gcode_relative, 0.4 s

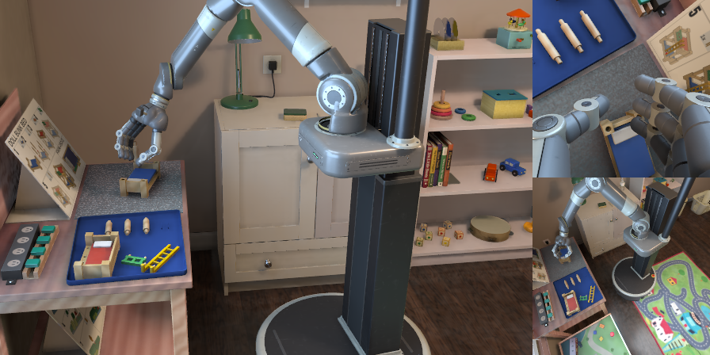R 632 -286 164, 50 22 -84, 70 -67 24, 28, tips 0 -27 176, 30 24 178, 0 25 178, -30 24 178. Base. Camera 736 1561 933, -25 -87 -42, -96 28 1

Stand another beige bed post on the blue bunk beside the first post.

G91 G1 X2.3 Y101.6 Z-39.3 A-9.8 B15.7 C17.6 S28.4
